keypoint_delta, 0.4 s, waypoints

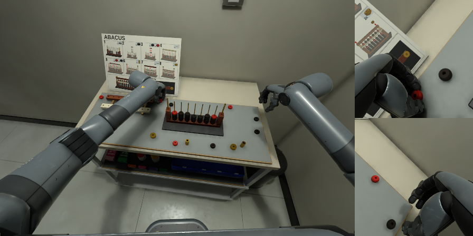R 392 510 473, 0 100 1, -4 -1 100, 34, tips 16 21 123, 26 72 124, 6 72 125, -13 40 67. L -93 605 601, 0 100 0, -45 0 -89, 17, tips 16 -27 124, 25 -60 125, 6 -60 125, -13 -41 61. Camera 634, 0 79 62, 100 0 0

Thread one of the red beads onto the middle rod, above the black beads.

R500559500502500497500499506t500500501i500501500m500501500r500500500 L525443475508500515495500490t500494499i500503499m500502498r500500501
